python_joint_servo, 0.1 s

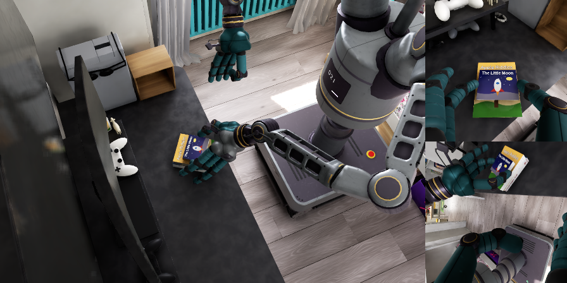R joints 71 58 49 126 137 -20 -91, 528 -143 196, 19 70 -69, 16 -72 -68, 102, tips 0 34 167, 37 164 206, 0 164 206, -37 164 206. L joints 50 89 54 111 -148 41 142, 757 6 87, 57 -39 -73, -58 -81 -1, 103, tips 0 71 232, 37 -124 232, 0 -60 234, -37 -125 232. Torso joints 222. Camera 1003 683 1602, -18 -41 -90, -92 39 2
right.servo_j([1.232, 1.013, 0.864, 2.193, 2.383, -0.345, -1.594])
right.gripper.move(0.102)
right.move_thumb(0.000, 0.034, 0.167)
right.move_index(0.037, 0.164, 0.206)
right.move_middle(0.000, 0.164, 0.206)
right.move_ring(-0.037, 0.164, 0.206)
left.servo_j([0.880, 1.555, 0.935, 1.930, -2.577, 0.722, 2.478])
left.gripper.move(0.103)
left.move_thumb(0.000, 0.071, 0.232)
left.move_index(0.037, -0.124, 0.232)
left.move_middle(0.000, -0.060, 0.234)
left.move_ring(-0.037, -0.125, 0.232)
torso.move(0.222)

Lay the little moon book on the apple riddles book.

right.servo_j([1.232, 1.014, 0.864, 2.192, 2.383, -0.346, -1.595])
right.move_middle(0.000, 0.164, 0.205)
right.move_ring(-0.037, 0.163, 0.207)
left.servo_j([0.885, 1.561, 0.933, 1.928, -2.583, 0.720, 2.478])
left.gripper.move(0.089)
left.move_thumb(0.000, 0.049, 0.230)
left.move_middle(0.000, -0.027, 0.227)
left.move_ring(-0.037, -0.126, 0.232)
